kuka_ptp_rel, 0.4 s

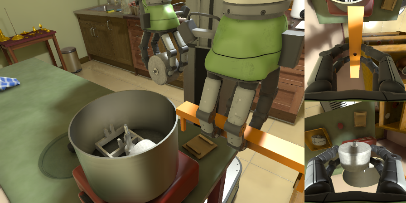R joints -42 -19 93 49 110 160 77, 391 83 310, 7 6 -100, 25 96 8, 72, tips 18 -45 147, 18 43 147, -18 43 146, -18 -45 146. L joints 15 16 82 16 117 151 95, 567 331 337, 0 0 -100, -99 13 0, 21, tips 18 18 146, 18 -19 146, -18 -19 146, -18 18 146. Torso joints 814. Base. Camera 801 393 535, -63 -56 -54, -61 78 -10

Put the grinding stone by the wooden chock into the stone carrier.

R: PTP_REL {A1 4.33, A2 5.98, A3 -1.63, A4 -2.21, A5 -3.90, A6 4.13, A7 7.99}
R: GRIP(57.5)
L: GRIP(6.6)
